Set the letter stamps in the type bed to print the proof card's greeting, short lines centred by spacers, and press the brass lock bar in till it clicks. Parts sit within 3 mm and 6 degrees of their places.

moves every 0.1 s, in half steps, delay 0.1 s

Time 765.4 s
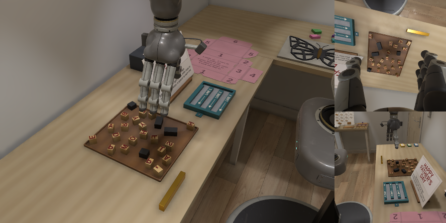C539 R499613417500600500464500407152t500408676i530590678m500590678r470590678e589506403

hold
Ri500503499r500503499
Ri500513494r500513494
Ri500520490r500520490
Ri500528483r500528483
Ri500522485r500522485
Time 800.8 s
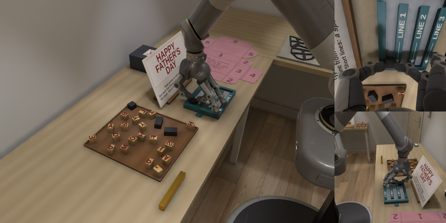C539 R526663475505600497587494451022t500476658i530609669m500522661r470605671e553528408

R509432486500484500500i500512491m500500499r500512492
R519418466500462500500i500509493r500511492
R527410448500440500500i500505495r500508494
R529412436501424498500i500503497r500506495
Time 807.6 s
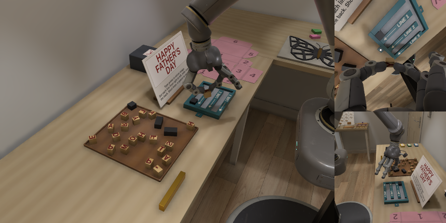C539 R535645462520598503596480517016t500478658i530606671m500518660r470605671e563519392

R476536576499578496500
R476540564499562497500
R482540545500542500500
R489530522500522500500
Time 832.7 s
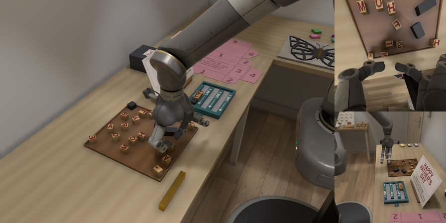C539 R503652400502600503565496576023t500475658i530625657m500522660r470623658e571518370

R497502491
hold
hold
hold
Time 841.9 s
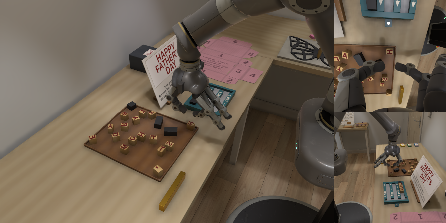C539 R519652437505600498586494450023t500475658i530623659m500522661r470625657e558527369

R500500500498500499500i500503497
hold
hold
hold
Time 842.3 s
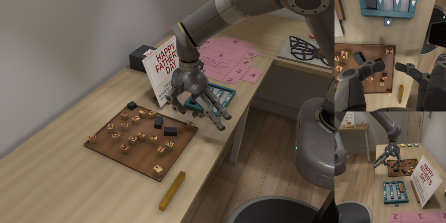C539 R519652437506600497586494450023t500475658i530623659m500522661r470625657e558527370

R505510506500502500500
R507522511
R510536516
R512546516
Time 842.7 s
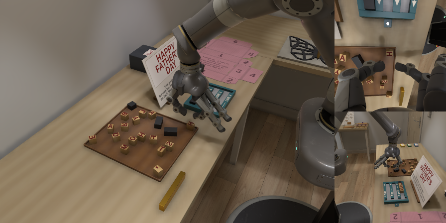C539 R520656438506600497586494449023t500475658i530622659m500522661r470625657e556528370

R509546511499502502500
R505540506
R503526505
R501512503t500505500i500502498m500495500
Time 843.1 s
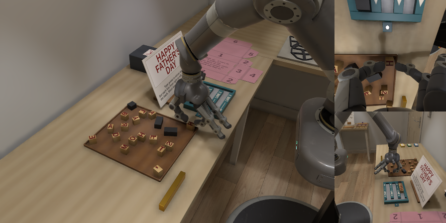C539 R521665440505600496586494449023t500475658i530622659m500522661r470625657e550533374

R500504500m500494500
Rt500505500
R499500497t500499500m500498499
Rt500501498i500501499m500495497r500497503
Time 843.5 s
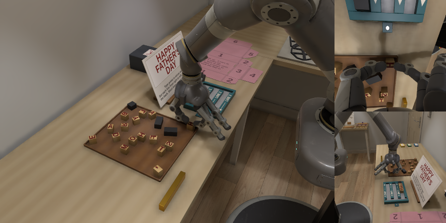C539 R521666441505600496586494449017t500478659i530621660m500519661r470625657e549534374

Ri500498502r500493506
Rt500503498i500496503r500493506
Rt500503499i500496503r500492506
Ri500496503r500492506
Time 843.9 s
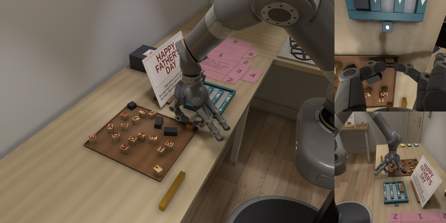C539 R521666440505600496586494449017t500478658i530617664m500518660r470617663e549534374

R500498500i500494504r500492506
R500484500i500494504r500493505
R500468500
R501450503i500495503r500498501
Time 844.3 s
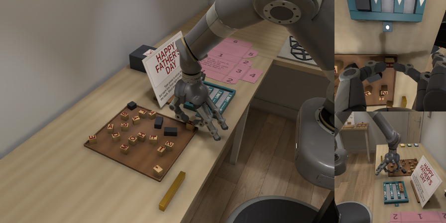C539 R521662440505600497586494449017t500478658i530611668m500518660r470609669e551532373

R502440507i500495503r500499501
R509444526499500497500
R515460553497498495500
R522480589497498491500i500498501r500501499
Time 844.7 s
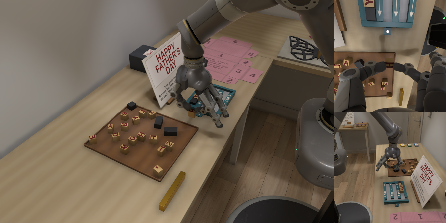C539 R523651446506600496586493449017t500478658i530607670m500518660r470608670e556527376

R531496615495498490500r500502498
R537506629493498489500
R539508634493500489500r500499501
R538514632495500490500r500496502
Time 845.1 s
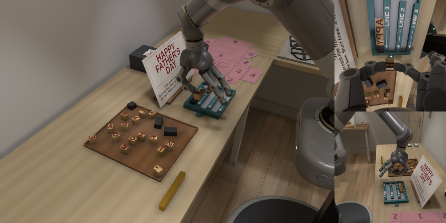C539 R531651474515598491585483451016t500478658i530605671m500518660r470610668e546534398

R535520622497498491500
R528522597498498493500r500499500
R519520565497500495500r500499500
R509514532
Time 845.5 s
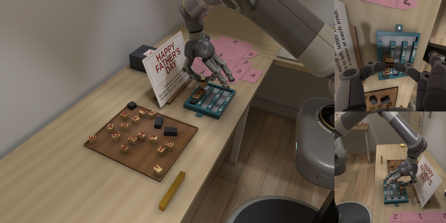C539 R537656495521597487584475452016t500478658i530605671m500518660r470606670e541545417

R501510511
R500506500
hold
hold
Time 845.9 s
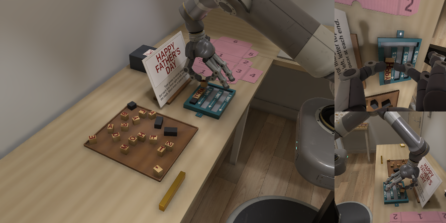C539 R537657497521597488584475452016t500478658i530605671m500518660r470605671e540546418

hold
R500498500
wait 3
R499508502500498500500
R501516503502498501500
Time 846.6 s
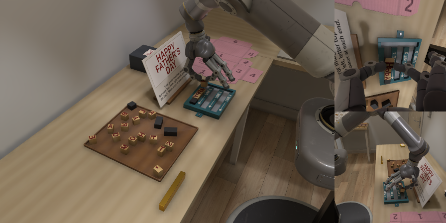C539 R537657497521597488584476452016t500478658i530605671m500518660r470605671e540546419

R501518503
R500516500
R500512500
R500508500
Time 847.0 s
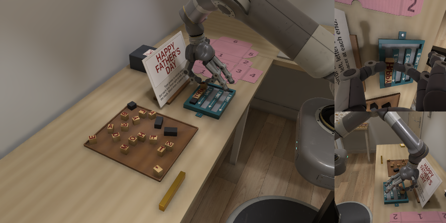C539 R537660497521597489585476453016t500478658i530605671m500518660r470605671e539548419

R500504500
R497502501501500503500
R500502500504500508500
R503502499505500510500
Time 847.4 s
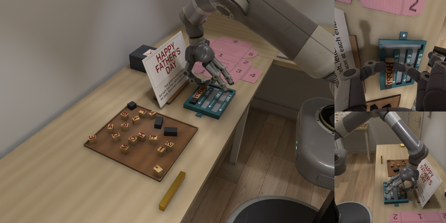C539 R537662497520597489585477452016t500478658i530605671m500518660r470605671e539548419

R503502497507500511500
R503504497507500513500
R504506495507500513500
R504506495507500511500
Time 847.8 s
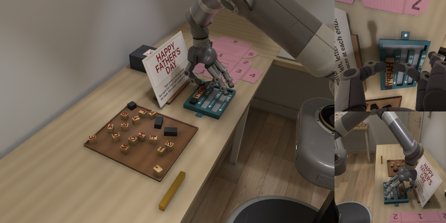C539 R538663497512599494586486452016t500478658i530605671m500518660r470605671e541544417

R502506494505500510500
R502506494504500508500
R501504498503500505500
hold
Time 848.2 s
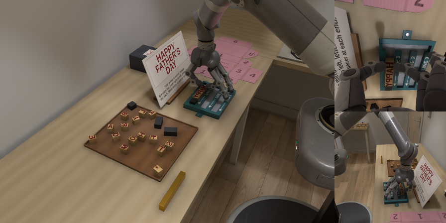C539 R538664496504600498587495451016t500478658i530605671m500518660r470605671e544540416

hold
hold
Rt500501499m500498499
R500498500t500500499m500499500
Rt500498500m500502500
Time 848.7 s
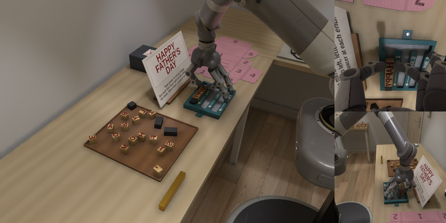C539 R538664496504600498587496451017t500478658i530605671m500518660r470605671e544540416

R500498500t500497500m500503500
R500490500i500501499m500504500r500501499
R501478498i500510494r500510494
R501458492i500513491r500512492
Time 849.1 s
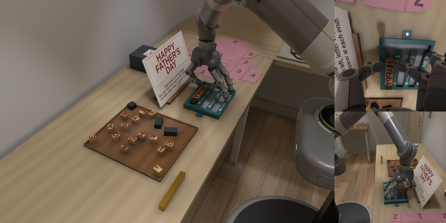C539 R538662496504600498587496451022t500476658i530608669m500521660r470607669e545539415

R502438480i500513491r500512492
R506424456i500510492r500510493
R505416432499502497500i500507494r500508494
R497410417t500501500i500505496r500505496
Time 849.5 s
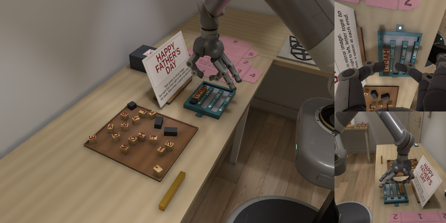C539 R539646486503600498587496451023t500475658i530622659m500522660r470622659e552528403

R486408414499502497500
R470412421497502497500
R455420431497502497500r500501499e544472449
R436434444497502495500e522488463
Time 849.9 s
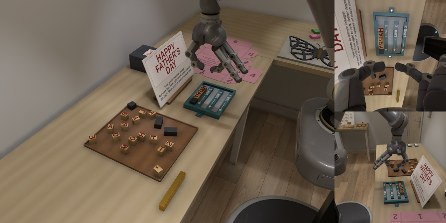C539 R533626469504600498586495449023t500476658i530625657m500522660r470624658e565518387

R423450452e496506473
R406478466497502497500
R392502478
R375526490498502499500
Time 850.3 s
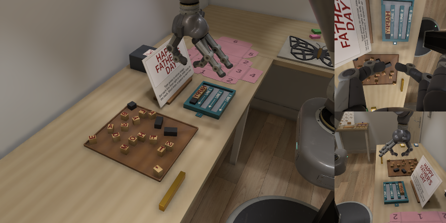C539 R513620461507600497585493448023t500476658i530625657m500522660r470625657e559523384

R364542499498502499500
R360550510498502499500
R362552519499502502500
R371556522499502502500
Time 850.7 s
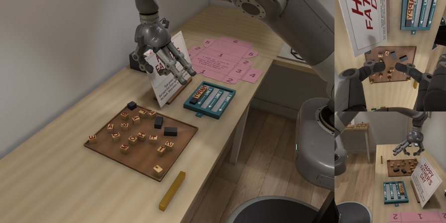C539 R487628462509600496584490447023t500476658i530625657m500522660r470625657e544536389

R384562522
R407564521
R446564512
R477562505
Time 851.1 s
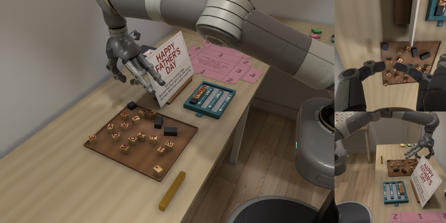C539 R463643466509599495584490446023t500476658i530625657m500522660r470625657e529560404

R493554502
R499544502
R500530500
R500518500
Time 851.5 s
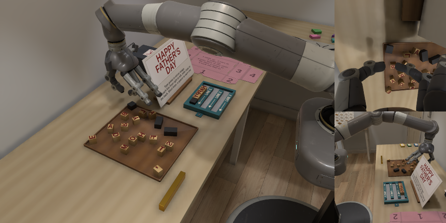C539 R463653466508600495584491446023t500476658i530625657m500522660r470625657e528565404

hold
hold
hold
R500500500
hold
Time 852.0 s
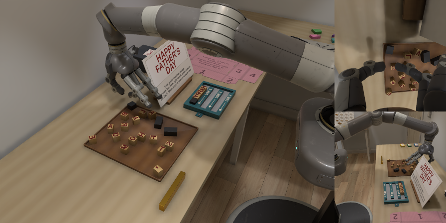C539 R462654466508600496584491446023t500476658i530625657m500522660r470625657e528565403

hold
R505510506503500499500t500498500m500502500
R510522509505498497500
R512536514508494496500
R516544516508494494500
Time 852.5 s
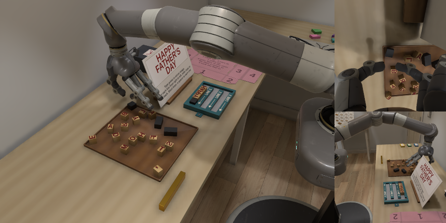C539 R464657468509600498585491447025t500475658i530625657m500523660r470625657e527566403

R513546512508496496500
R506542508
R503526503503498499500
R503512503t500505500m500495500
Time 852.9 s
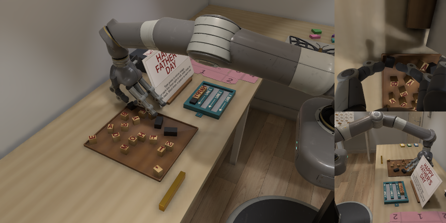C539 R466667471512599503586491450026t500474658i530625657m500524660r470625657e525571402

R500502500t500506500
Rm500495500
R498500499t500504500m500495500
Rt500499500m500498499
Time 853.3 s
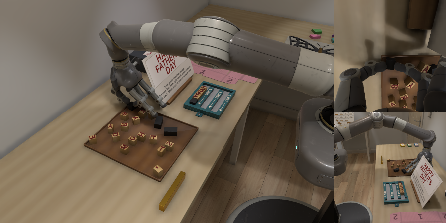C539 R466667471512599503586491450018t500479658i530625657m500520661r470625657e525571402

Rt500500498i500497503m500495497r500495504
Rt500500498i500494505r500493506
Rt500502499i500492506r500493506
Ri500493506m500496499r500492506
